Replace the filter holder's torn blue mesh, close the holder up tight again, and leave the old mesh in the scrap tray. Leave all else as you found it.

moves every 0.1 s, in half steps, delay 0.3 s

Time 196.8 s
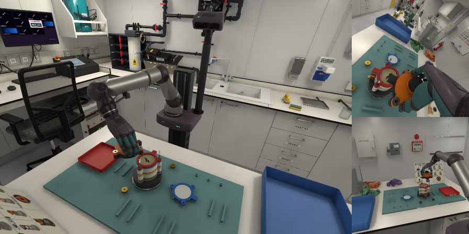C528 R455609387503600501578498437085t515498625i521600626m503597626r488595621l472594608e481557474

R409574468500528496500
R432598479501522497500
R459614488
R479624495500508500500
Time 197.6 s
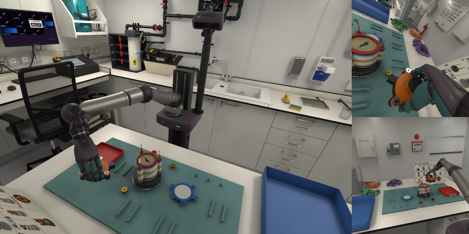C528 R428633377508600502556497417085t515498625i521600626m504597626r488595621l472594607e461582465

R501564504
R501540502
R501522504
hold
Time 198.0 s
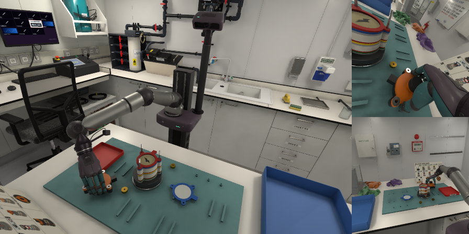C528 R428651377508600502556497417085t515498625i521600626m504597626r488595621l472594607e462585463

hold
hold
hold
hold
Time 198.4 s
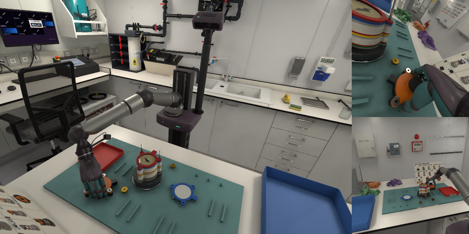C528 R428655377508600502556497417085t515498625i521600626m504597626r488595621l472595607e462587462

hold
R503498503
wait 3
Rt501541497i499479503m502487499l500501500
R501498502t500514501i499493502m501496500
Rt500499500i500501500m500501500r500501500
Rt501498500i500502499m500503500r500504500l500502499
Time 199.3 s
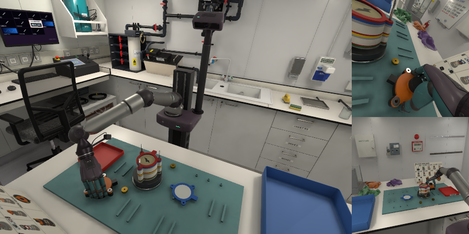C528 R428655377508600502556497417085t515498625i521600626m504597626r488595621l472595607e463587462

Rt501496500m500505500r500506500l500504498
Rt501494499i500503499m500508500r500508500l500509495
Rt500494498i500505498r500507500
Rt500495499i500507498m500503500r500506500
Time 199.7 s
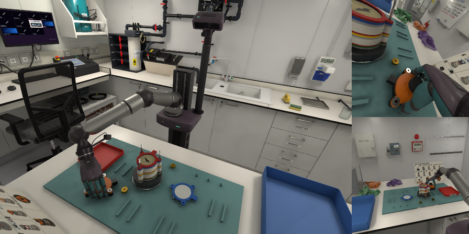C528 R429655377508600502556497417091t515494624i521601626m504600626r488597622l472596606e463587462

Rt500498499i500505498l500501500
Ri500504499l500499501
Rl500500501
hold
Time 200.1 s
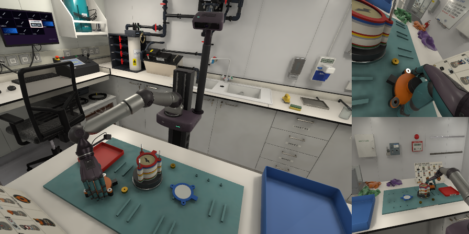C528 R428655377508600502556497417096t515487623i521603625m504606626r488606622l472604602e463587462

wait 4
R501496502
R501482502
R501462502
R501422504
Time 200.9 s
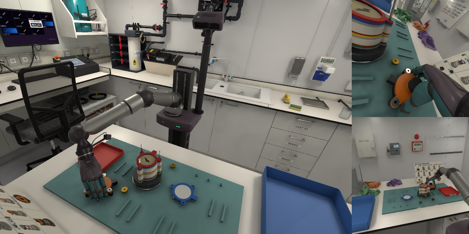C528 R428655377508600502556497417096t515487622i521606624m504606626r488607622l472603603e463587462

R501386504
R512354508500496500500
R526342514499490503500
R559350527499480503500
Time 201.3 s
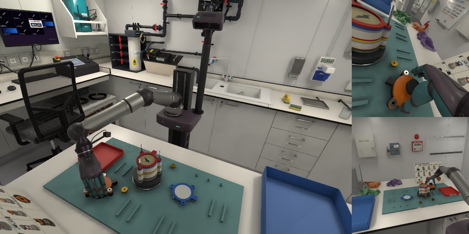C528 R429650377508600502556497417096t515487622i521606624m504606626r488607622l472603603e463585463

R594370539500470504500e564412523
R629400552498462505500e590394528
R648428560498454505500e604394538
R657448565496452506500e601402547
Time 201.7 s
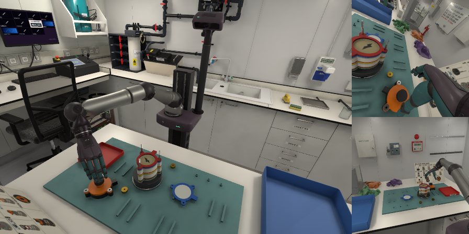C528 R432626378507600502560497420096t515487622i521606624m504606626r488607622l472603603e465577466

R655464566496450506500e594416550
R638496559498456505500
R612528548497464503500
R571550531499476503500
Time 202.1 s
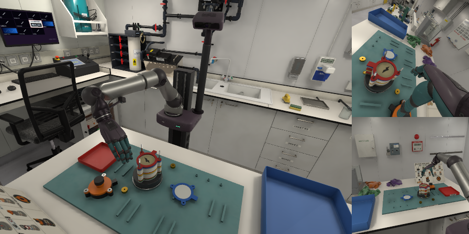C528 R454612386503600501577498436096t515487622i521606624m504606626r488607622l472603603e481559472

R534552517
R512536508
hold
hold
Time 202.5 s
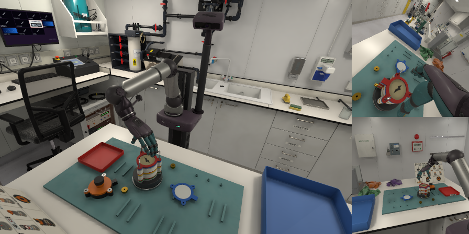C528 R474614394500600499589500454096t515487622i521606624m504606626r488607622l472603603e492550479

hold
hold
hold
hold
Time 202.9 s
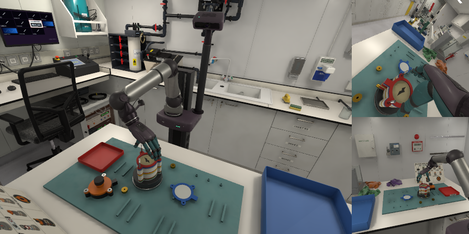C528 R476619395500600500590500456096t515487622i521606624m504606626r488607622l472603603e492550479

hold
hold
hold
hold
R497498503
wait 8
R499510503
R499524503
R499544503
R498556501
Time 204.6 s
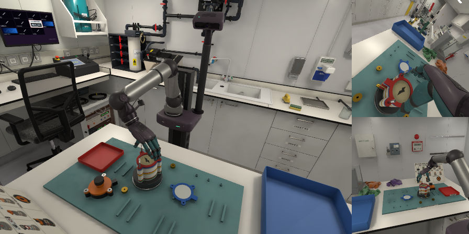C528 R476619395500600500590500456096t515487622i521606624m504606626r488607622l472603603e492550479

R499554503
R499542503499500498500t500509502i500492502m500494500r500494500l500496502
R499524503i500491502m500488500r500488500
Ri500492501l500496502
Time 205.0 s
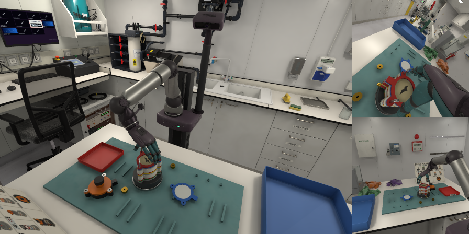C528 R475625395500600500590500456096t515487622i521606624m504606626r488607622l472603603e492551477

Ri500498500m500496500r500495500l500498501
Rt500502501m500500499r500498500l500499501
Rt500514503i500494501m500497500
Rt500525503i500487502m500493500
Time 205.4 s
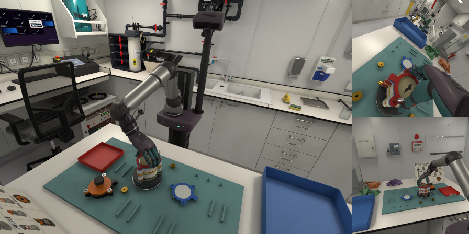C528 R476630394501600500590499456089t515494624i521598626m504598626r488597622l473597606e491552476

Rt500527502i500484502m500491500
Rt500526501i499483502m500489500r500499500l500499500
Rr500498500
hold
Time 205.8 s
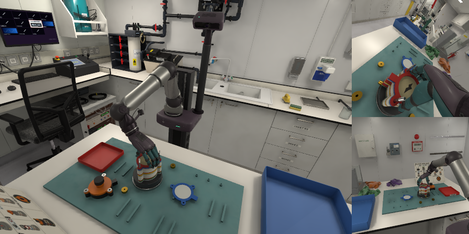C528 R475630395501600500590499456086t515498626i521598625m504599625r488595622l473595607e491552476

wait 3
R499498503
R500488504499500503500
R500476504497500503500
R500464504495500504500
R500456504494500502500
R500450504
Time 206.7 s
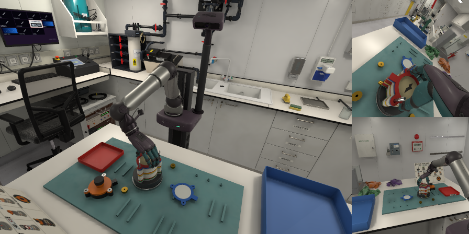C528 R475630395501600499590499456085t515499626i521598626m504598625r488593622l473594607e491552476

R499448503e508492510
R499448503
R501448502
R499450503504500499500
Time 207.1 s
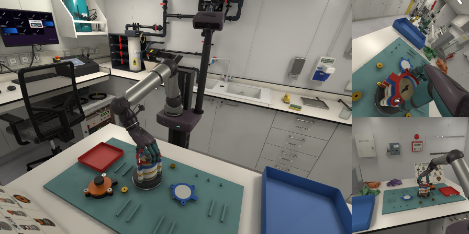C528 R475624395499600497590499456084t515499626i520598626m504598625r488593622l473594607e492550479

R499454503507500497500
R496468501
hold
hold
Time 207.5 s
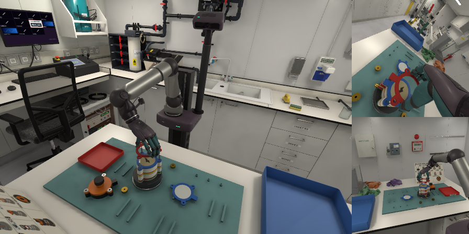C528 R476615395499600497590499456084t515499626i520598626m504598625r488593622l473594607e493548480

hold
hold
R501484502
R508470499t500523501i500483502m501489501
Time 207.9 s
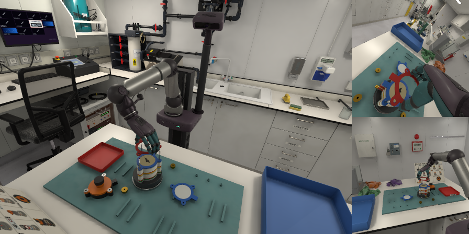C528 R475612395500600500590500456084t515499626i520598626m504598625r488593622l473594607e492549479

R536466487499504498500
R572474471
R609496455497508499500
R630516442498508501500e556510483
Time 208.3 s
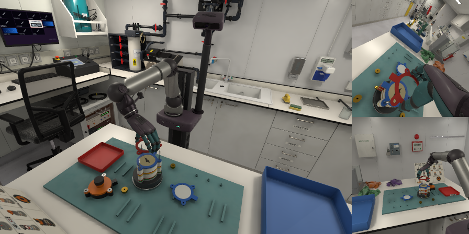C528 R476609394500600500590500456084t515499626i521597626m504598625r488593622l473594607e492549480

R643530438498510501500e562516477
R647536436498510501500e562524470
R647536436497510499500e561530469
R648536438497510499500
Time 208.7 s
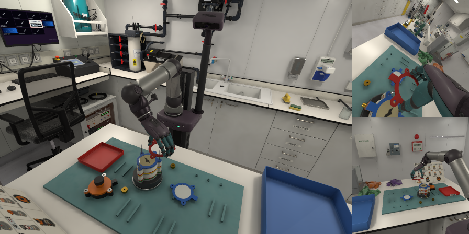C528 R493609386501600500588499452084t515498626i521596626m505597626r488593622l473594607e497549479

R648538438497508499500
R647538436497508499500
R643546438497508499500t502525501m500490500
R638558440497510499500
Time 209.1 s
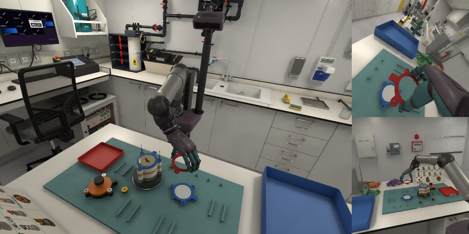C528 R517615375501600499585499447084t515498626i521596626m505597626r488593622l473594607e507554474

R620586449497508499500
R598612459497506499500e551576459
R563634474497504499500
R536640487
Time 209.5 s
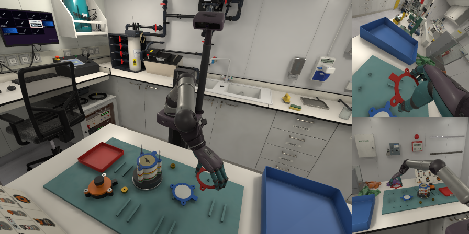C528 R541624364501600499583499444084t516498626i521597626m504597626r488593622l473594607e516563466

R514624497
R503598501
R499566503
R497544503
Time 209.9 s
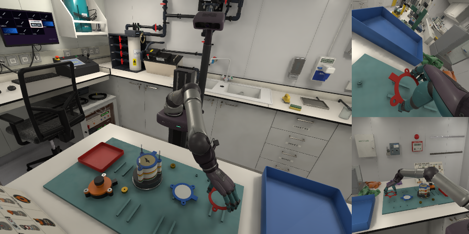C528 R552645359501600498581498442084t516498626i521597626m504597626r488593622l473594607e523574460

hold
R499510503
Rt500524501
hold
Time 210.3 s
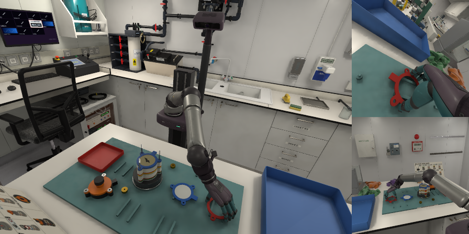C528 R552657359501600498581498442084t516498626i521597626m504597626r488593622l473594607e523579458

hold
Rt500518501i499488501m500493500l500499501
Rt500506501i500496501m500498500l500500501
Rt500499500i500501500m500501500r500501500l500501500
Rt500497500i500503500m500503500r500504500l500503499
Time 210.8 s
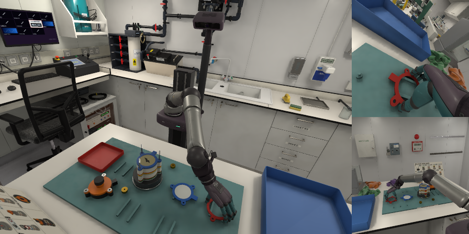C528 R552657359501600498581498442084t516498626i521597626m504597626r488593622l473594607e523579457

Rt500496499i500505499m500505500r500506500l500506497
Rt500494499i500507499m500508500r500509500l500509496
Rt500494499m500506500r500508500l500508496
Rr500507500l499507496
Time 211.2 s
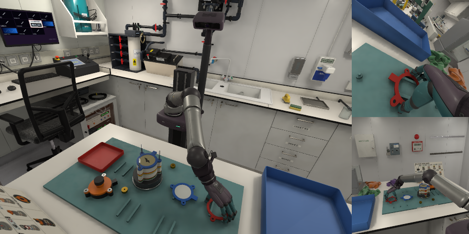C528 R552657359501600498581498442090t516495625i521599626m504599626r488595622l473596607e523579457

Rr500504500
Rt500498500
Rr500501500
hold
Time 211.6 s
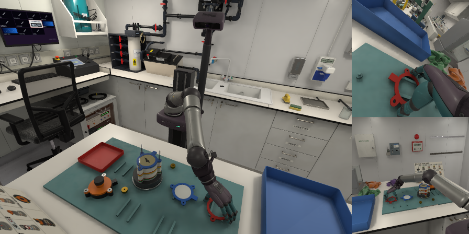C528 R552657359501600498581498442096t516489623i521604625m504606626r488605622l473602603e523579457

hold
hold
Rt499500500
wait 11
R500494504
R500482504
R500464504
R499428503
R497394503e504472516
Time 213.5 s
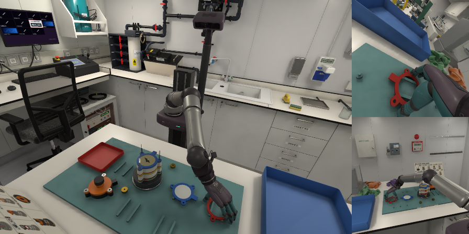C528 R552657359501600498581498442096t515488623i521604625m504606626r488607622l473601604e523579457

R493362505e501466519
R486346509
R459352522500498500500
R426370536501496502500
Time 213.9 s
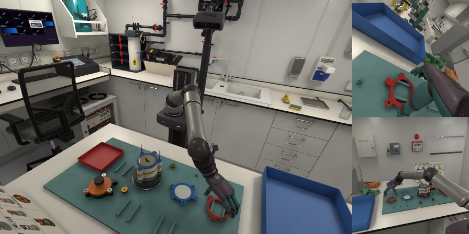C528 R552645359501600497581497442096t515488623i521604625m504606626r488607622l473601604e523576459

R389404552503494501500
R368434563503492501500
R355456569502490499500e443440543
R350466573502490499500
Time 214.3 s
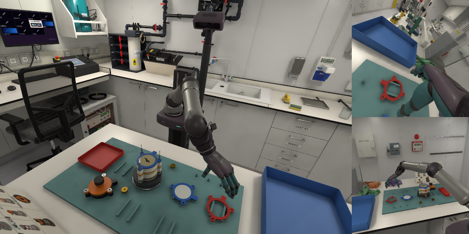C528 R544622362501600497582498443096t515488623i521604625m504606626r488607622l473601604e520567464

R348472574502490499500
R348472572503490501500
R348474572503490501500
R348472572503490501500e445478525
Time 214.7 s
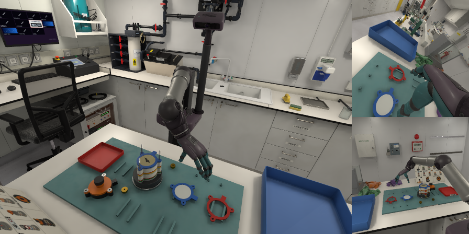C528 R521615373501600498585498447096t515488623i521604625m504606626r488607622l473601604e511556471

R348474572503490501500e448486520
R353478570501490502500
R379508558
R410538545500494500500
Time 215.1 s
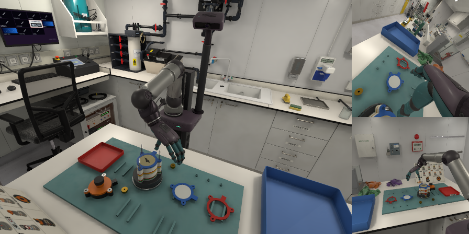C528 R496611385501600499588499452096t515488623i521604625m504606626r488607622l473601604e501550477

R449556528
R475554514
R491534505
hold
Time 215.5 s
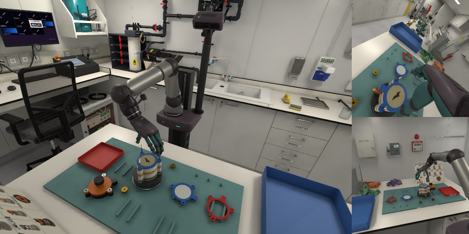C528 R477613394501600499590499456096t515488623i521604625m504606626r488607622l473601604e493549480

R500506504
hold
hold
R499498503
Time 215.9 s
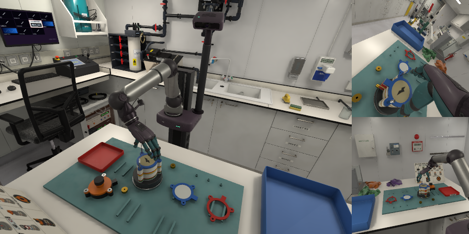C528 R475618395501600499590499456096t515488623i521604625m504606626r488607622l473601604e492550479

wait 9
R499510503
R499524503
R501548502503500501500
R501562502e503518480
R501560502
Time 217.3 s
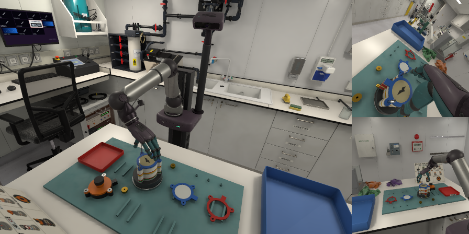C528 R475619395500600499590499456096t515488623i521604625m504606626r488607622l473601604e492550479

R499546503t500510502i500495501m500494500r500494500l499495503
R499526503i500490500m500488499r500488500
Rt500508501i500492500
Rt500501500i500503499m500496500r500495500
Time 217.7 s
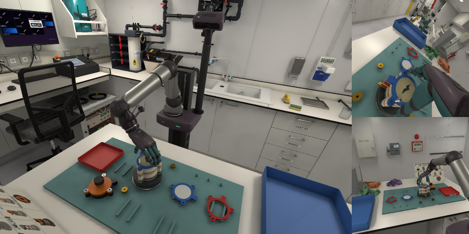C528 R476628394500600501590500456096t515488623i521604625m504606626r488607622l473601604e492552476

Rt500506501i500501500m500500501r500498500
Rt500518502i500494502m500497500
Rt501529501i499486502m500492500
Rt501530501i499485503m500490500
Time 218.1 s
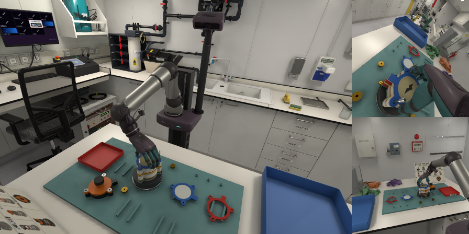C528 R476631394500600501590500456088t515495624i521598625m504597625r488596622l472595607e492553475

Rt501529500i499484502m500489500r500499500l500499500
Rm500488500
hold
Rr500499500
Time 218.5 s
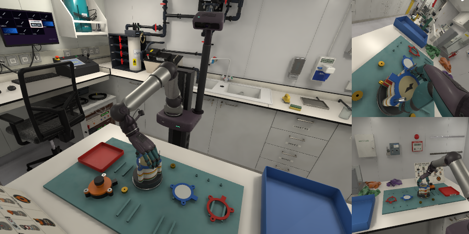C528 R475631395500600501590500456085t515499625i521599626m504599625r488595622l472595607e492553475

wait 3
R500490504496500500500
R500478504494500502500
R500462504493500503500t499529500m501488500
R501452504
R499448503
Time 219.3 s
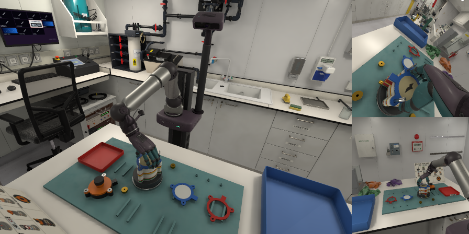C528 R475631395500600500590500456084t516499625i521598626m504598625r488594622l473591608e492553475

R499446503
R499446503
R499446503
R499446503504500499500
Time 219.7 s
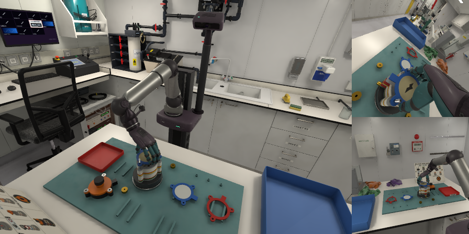C528 R476624395498600497590500456085t515499625i521598626m504598625r488594622l473591608e492550478

R498452501507500495500
R498466501r500496500
R499482503
hold
